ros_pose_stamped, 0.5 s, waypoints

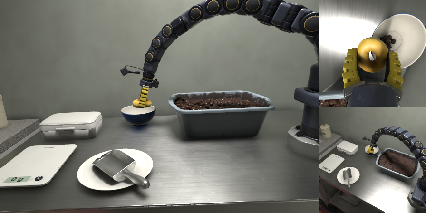R 553 -216 118, 30 2 -95, 9 -100 0, 52. Camera 481 594 330, 0 -96 -28, -100 1 -4
pose: {position: {x: 0.5534, y: -0.2164, z: 0.1183}, orientation: {x: -0.987, y: -0.043, z: -0.152, w: 0.006}}
gripper: {position: 0.0519}

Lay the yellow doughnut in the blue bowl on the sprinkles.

pose: {position: {x: 0.5653, y: -0.2744, z: 0.1060}, orientation: {x: -0.987, y: 0.053, z: -0.153, w: -0.011}}
gripper: {position: 0.0489}
